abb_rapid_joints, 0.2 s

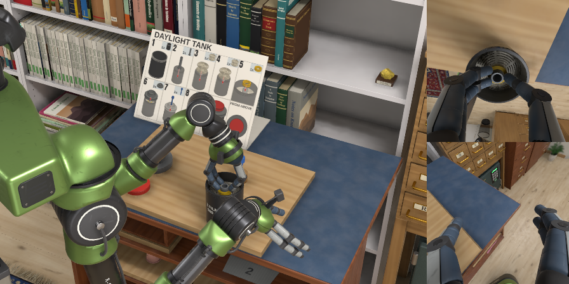R joints 13 0 132 32 -80 92, 569 -298 142, 69 -31 -65, -41 -91 0, 124, tips 0 -71 145, 12 70 146, -12 70 147. L joints -26 32 100 23 -99 151, 567 -62 141, 0 3 -100, 41 -91 -3, 19, tips 0 19 145, 12 -17 145, -12 -17 145. Torso joints 571. Camera -373 -1104 1313, 53 61 -59, 75 -66 -1
T_ROB_R: MoveAbsJ [13.2,-0.5,132.3,31.7,-79.6,92.2], vmax, fine, tool0;
T_ROB_R: g_MoveTo 124.1;
T_ROB_R: Set_thumb [0.0,-71.4,145.3];
T_ROB_R: Set_index [11.5,69.7,146.5];
T_ROB_R: Set_middle [-11.5,70.0,146.6];
T_ROB_L: MoveAbsJ [-26.1,31.9,100.0,23.2,-99.3,150.8], vmax, fine, tool0;
T_ROB_L: g_MoveTo 18.6;
T_ROB_L: Set_thumb [0.0,18.7,145.4];
T_ROB_L: Set_index [11.5,-17.2,145.5];
T_ROB_L: Set_middle [-11.5,-16.9,145.4];
Set_torso [570.9];

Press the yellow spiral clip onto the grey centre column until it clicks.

T_ROB_R: MoveAbsJ [13.2,-0.1,132.0,31.6,-79.7,92.3], vmax, fine, tool0;
T_ROB_R: g_MoveTo 123.8;
T_ROB_R: Set_thumb [0.0,-71.3,145.3];
T_ROB_R: Set_index [11.5,70.1,146.4];
T_ROB_R: Set_middle [-11.5,69.8,146.4];
T_ROB_L: MoveAbsJ [-26.1,31.3,99.2,23.4,-98.3,150.5], vmax, fine, tool0;
T_ROB_L: g_MoveTo 19.3;
T_ROB_L: Set_thumb [0.0,18.1,145.3];
T_ROB_L: Set_index [11.5,-19.2,146.5];
T_ROB_L: Set_middle [-11.5,-18.9,146.4];
Set_torso [569.7];
